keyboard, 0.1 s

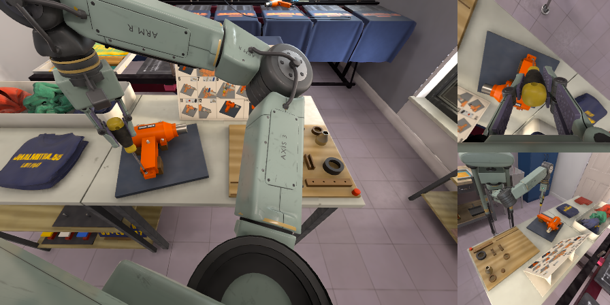R -251 290 303, -1 100 -1, -80 -2 -60, 31. Base. Head 20 50. Camera 536, 0 77 64, 100 0 0

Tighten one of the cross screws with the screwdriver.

> a1 f2 w1 q1 x9
